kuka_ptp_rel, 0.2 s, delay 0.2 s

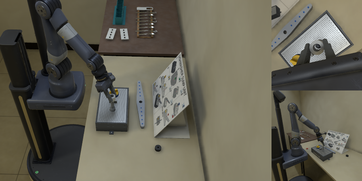R joints 28 6 123 5 28 -9, 364 -153 167, 37 -15 -92, -39 -92 -1, 34. Torso joints 524. Base. Camera 482 -1328 1332, 0 73 -69, 100 1 2

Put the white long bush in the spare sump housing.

PTP_REL {A1 0.01, A2 0.66, A3 0.37, A4 0.21, A5 -1.02, A6 -0.24}
GRIP(0.0)
